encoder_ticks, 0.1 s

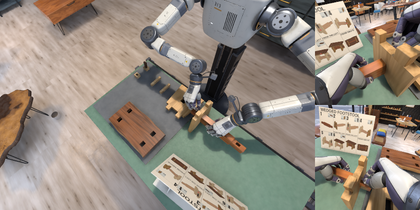R joints 66 11 -92 107 24 -72 113, 468 154 146, 0 48 -88, 100 0 0, 0, tips 15 39 125, 17 52 125, 6 43 74, -10 40 66, -22 39 60. L joints 38 75 -69 114 56 -25 52, 469 254 82, -5 -45 -89, -100 10 0, 24, tips 15 -26 124, 21 -65 126, 4 -65 125, -13 -63 121, -28 -61 109. Torso joints 802. Base. Camera 838 333 946, -26 -39 -88, -71 70 -10
2804,2177,997,3265,2317,1231,3335,0,15,39,125,17,52,125,6,43,74,-10,40,66,-22,39,60,2483,2899,1262,3350,2689,1763,2641,24,15,-26,124,21,-65,126,4,-65,125,-13,-63,121,-28,-61,109,802,0,0,2048

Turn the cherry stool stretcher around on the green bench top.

2794,2176,992,3259,2304,1238,3338,0,18,62,115,21,30,115,6,43,71,-10,40,63,-21,40,58,2484,2900,1263,3352,2691,1759,2641,9,19,-67,105,20,-42,117,5,-57,122,-12,-59,120,-28,-58,108,802,0,0,2048
